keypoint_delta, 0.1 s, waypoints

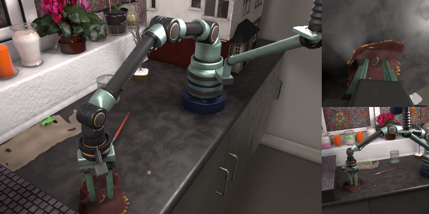R -148 564 491, -1 100 -2, 97 2 25, 32. Camera 584, 0 53 85, 100 0 0

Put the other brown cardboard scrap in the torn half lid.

R501486499500500502500500502
